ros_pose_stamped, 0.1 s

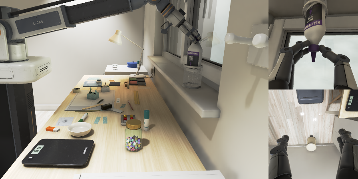R 483 37 1157, 0 0 -100, 0 100 0, 126, tips 0 -75 146, 12 74 147, -12 74 147. L 155 994 1162, 10 74 -67, -99 13 0, 21, tips 0 22 145, 12 -15 147, -12 -17 147. Camera 1076 679 1191, -96 6 -27, 6 100 2
right_pose: {position: {x: 0.4831, y: 0.0368, z: 1.1569}, orientation: {x: 0.000, y: 1.000, z: 0.000, w: 0.002}}
right_gripper: {position: 0.1261}
right_thumb: {thumb_x: 0.0000, thumb_y: -0.0749, thumb_z: 0.1456}
right_index: {index_x: 0.0115, index_y: 0.0736, index_z: 0.1467}
right_middle: {middle_x: -0.0115, middle_y: 0.0736, middle_z: 0.1467}
left_pose: {position: {x: 0.1553, y: 0.9944, z: 1.1624}, orientation: {x: -0.604, y: 0.686, z: 0.267, w: 0.306}}
left_gripper: {position: 0.0206}
left_thumb: {thumb_x: 0.0000, thumb_y: 0.0217, thumb_z: 0.1449}
left_index: {index_x: 0.0115, index_y: -0.0152, index_z: 0.1466}
left_middle: {middle_x: -0.0115, middle_y: -0.0168, middle_z: 0.1467}

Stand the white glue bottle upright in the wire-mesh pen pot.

right_pose: {position: {x: 0.4832, y: 0.0367, z: 1.1568}, orientation: {x: 0.000, y: 1.000, z: 0.001, w: 0.002}}
left_pose: {position: {x: 0.1549, y: 0.9945, z: 1.1376}, orientation: {x: -0.604, y: 0.686, z: 0.267, w: 0.307}}
left_gripper: {position: 0.0059}
left_thumb: {thumb_x: 0.0000, thumb_y: -0.0037, thumb_z: 0.1332}
left_index: {index_x: 0.0115, index_y: 0.0057, index_z: 0.1367}
left_middle: {middle_x: -0.0115, middle_y: 0.0048, middle_z: 0.1378}
